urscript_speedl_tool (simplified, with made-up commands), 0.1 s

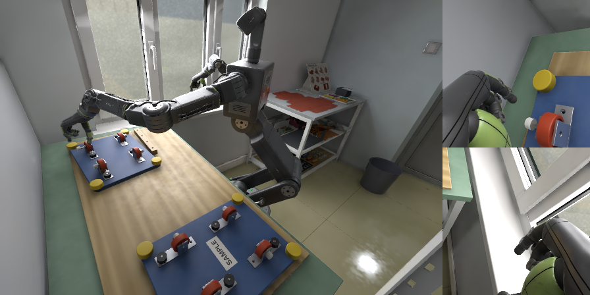R -126 390 1324, 0 100 0, -100 0 3, 35, tips 15 12 124, 15 81 125, 6 44 74, -10 40 66, -21 39 60. L -575 469 748, -6 99 -13, 100 5 -4, 46, tips 15 -5 124, 15 -88 126, 6 -43 74, -10 -40 66, -22 -39 60. Base. Camera 565, 4 52 85, 100 -8 0

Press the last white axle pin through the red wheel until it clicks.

right: speedl(in_tool([0.000, 0.000, 0.000, 0.00, 0.00, 0.00]), a=5)
right: rq_move(162)
right: set_thumb([0.000, 0.000, 0.000])
right: set_index([0.000, 0.000, 0.000])
right: set_middle([0.000, 0.000, 0.000])
right: set_ring([0.000, 0.000, 0.000])
right: set_little([0.000, 0.000, 0.000])
left: speedl(in_tool([-0.005, 0.012, -0.003, -0.05, 0.06, -0.67]), a=5)
left: rq_move(132)
left: set_thumb([0.000, 0.000, 0.000])
left: set_index([0.000, 0.000, 0.000])
left: set_middle([0.000, 0.000, 0.000])
left: set_ring([0.000, 0.000, 0.000])
left: set_little([0.000, 0.000, 0.000])
set_base([0.000, 0.000, 0.00])
